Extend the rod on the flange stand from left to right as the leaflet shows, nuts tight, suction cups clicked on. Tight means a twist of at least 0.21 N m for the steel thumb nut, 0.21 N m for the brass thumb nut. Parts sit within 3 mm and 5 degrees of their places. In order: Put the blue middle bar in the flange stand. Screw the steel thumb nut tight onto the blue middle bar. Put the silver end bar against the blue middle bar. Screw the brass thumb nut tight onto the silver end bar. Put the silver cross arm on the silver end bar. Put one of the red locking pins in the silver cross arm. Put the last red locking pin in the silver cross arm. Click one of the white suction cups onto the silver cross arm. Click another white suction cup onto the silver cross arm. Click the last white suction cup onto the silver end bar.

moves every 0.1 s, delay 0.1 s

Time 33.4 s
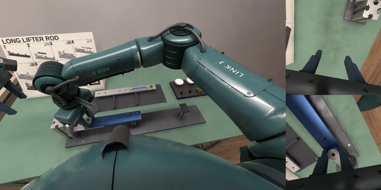C550 R450597300500600501473501404026e522533314 L392580306500600500516500401057e366525235 E490550

R500500500500545500500e499494499
R500500500499552500500
R500500501499553500500
R500500501500553500500
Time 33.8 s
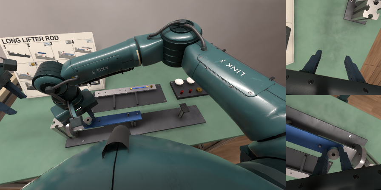C550 R450597300501600501411501454026e522531314 L392580306500600500516500401057e366525235 E490550

R500500501500552500500
R500500501500552501500
R500500501500553501500
R500500501500553500500
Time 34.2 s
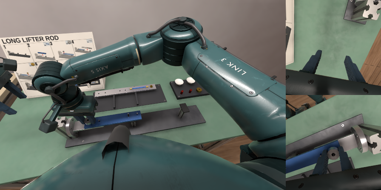C550 R450597300500600501402500520026e522530314 L392580306500600500516500401057e366525235 E490550

R500501501500553500500
R500501501500553501500
R501501501500553500500
R501501501500553500500
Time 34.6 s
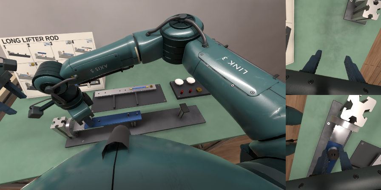C550 R450597300500600501446500584026e521528314 L392580306500600500516500401057e366525235 E490550

R501501500500553500500e499490498
R501501500500553500500
R501501500500552500500
R501501500500552500500
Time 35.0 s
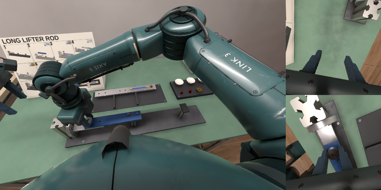C550 R449597300500600501530499595026e521525313 L392580306500600500516500401057e366525235 E490550

R501501500500553500500
R501501500500553500500
R501501500500553500500
R501501500500553500500
